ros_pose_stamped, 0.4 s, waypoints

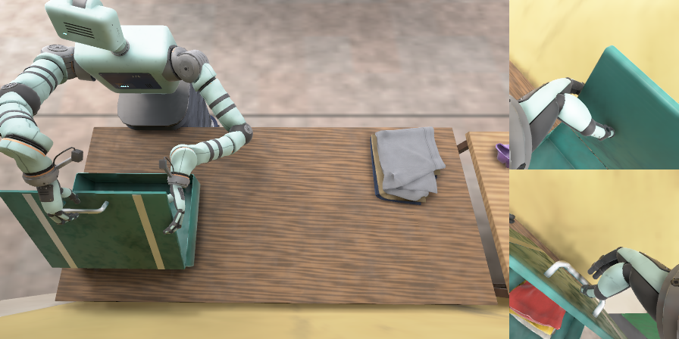R 642 8 436, 0 0 -100, 100 0 0, 22, tips 12 22 105, 18 57 105, 3 57 105. L 659 194 336, 70 -71 -7, -70 -71 8, 63, tips 13 -1 104, 18 -77 105, 3 -78 105. Base. Camera 778 482 1135, -33 -1 -94, -1 100 -1
right_pose: {position: {x: 0.6423, y: 0.0077, z: 0.4360}, orientation: {x: -0.708, y: -0.706, z: -0.001, w: 0.001}}
right_gripper: {position: 0.0225}
right_thumb: {thumb_x: 0.0124, thumb_y: 0.0220, thumb_z: 0.1046}
right_index: {index_x: 0.0178, index_y: 0.0569, index_z: 0.1053}
right_middle: {middle_x: 0.0033, middle_y: 0.0572, middle_z: 0.1052}
left_pose: {position: {x: 0.6593, y: 0.1939, z: 0.3361}, orientation: {x: 0.686, y: -0.254, z: 0.619, w: 0.286}}
left_gripper: {position: 0.0633}
left_thumb: {thumb_x: 0.0128, thumb_y: -0.0015, thumb_z: 0.1044}
left_index: {index_x: 0.0178, index_y: -0.0772, index_z: 0.1052}
left_middle: {middle_x: 0.0033, middle_y: -0.0776, middle_z: 0.1055}
base: {forward: 0.0000, left: 0.0000, turn_left: 0.000}

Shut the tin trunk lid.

right_pose: {position: {x: 0.6471, y: 0.0076, z: 0.4250}, orientation: {x: -0.704, y: -0.710, z: 0.002, w: 0.001}}
right_gripper: {position: 0.0230}
right_thumb: {thumb_x: 0.0126, thumb_y: 0.0217, thumb_z: 0.1046}
right_index: {index_x: 0.0177, index_y: 0.0575, index_z: 0.1053}
right_middle: {middle_x: 0.0033, middle_y: 0.0573, middle_z: 0.1052}
left_pose: {position: {x: 0.6600, y: 0.1941, z: 0.3363}, orientation: {x: 0.685, y: -0.254, z: 0.620, w: 0.287}}
left_gripper: {position: 0.0611}
left_thumb: {thumb_x: 0.0157, thumb_y: -0.0040, thumb_z: 0.1047}
left_index: {index_x: 0.0175, index_y: -0.0768, index_z: 0.1057}
left_middle: {middle_x: 0.0033, middle_y: -0.0778, middle_z: 0.1055}
base: {forward: 0.0000, left: -0.0007, turn_left: 0.000}
